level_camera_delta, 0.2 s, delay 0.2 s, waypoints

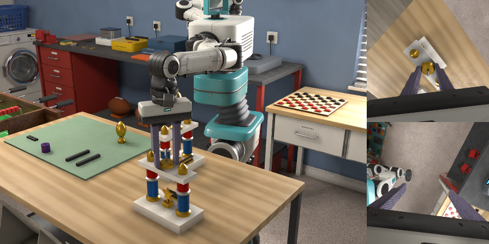R 275 413 2230, 0 100 0, 40 0 92, 128. L -51 480 977, 0 100 0, -95 0 -30, 41. Base. Camera 1506, 0 35 94, 100 1 0

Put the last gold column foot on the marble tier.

R500500500 L500503500500499500513 B500500500
